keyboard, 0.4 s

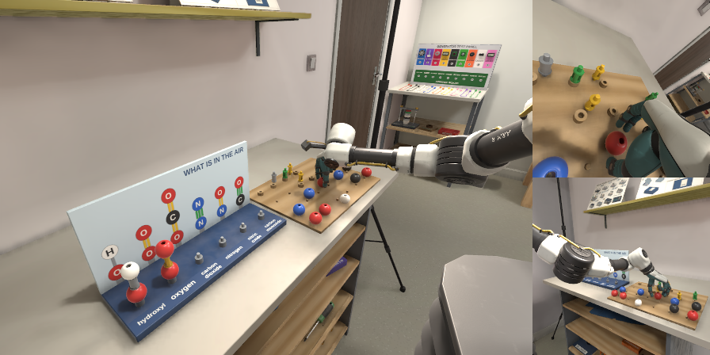R 196 483 903, 0 100 -1, -7 1 100, 48, tips 15 16 124, 24 78 125, 6 79 125, -10 40 66, -21 39 60. Base. Camera 520, -1 46 89, 100 2 0

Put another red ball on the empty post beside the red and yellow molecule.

> f4
